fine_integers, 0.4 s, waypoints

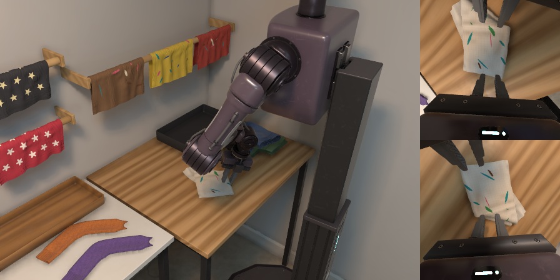R 359 -79 873, 13 27 -95, 79 55 26, 22. L 272 3 870, 26 11 -96, -69 -67 -27, 22. Base. Camera -287 1061 1822, 44 -72 -54, -84 -53 3
35870,-7875,87286,-14075,-27633,-4731,2201,27209,295,86992,-26798,11619,-2981,2153,0,0,0

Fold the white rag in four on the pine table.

41702,-4046,88140,-19238,-24227,-1749,1901,31197,4173,87632,-28354,12327,-1156,2153,0,13,6
